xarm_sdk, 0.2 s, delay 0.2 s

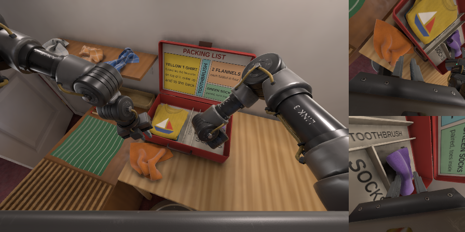R 537 -205 78, 71 -23 -67, 64 -21 74, 33. L 405 115 196, 12 -23 -97, 27 -93 26, 19. Base. Head 0 52. Camera 125 0 686, 62 0 -79, 0 -100 0
right.set_servo_cartesian([536.7, -205.1, 78.5, 132.1, -0.4, 71.7])
right.set_gripper_position(255)
left.set_servo_cartesian([404.8, 115.2, 196.5, 165.2, -2.9, 16.8])
left.set_gripper_position(143)
base.move(0.0, 0.0, 0.0)
head.move(0.1, 51.9)

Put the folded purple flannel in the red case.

right.set_servo_cartesian([532.9, -204.1, 106.8, 135.9, -1.5, 69.9])
left.set_servo_cartesian([404.8, 115.3, 196.5, 165.2, -3.0, 16.8])
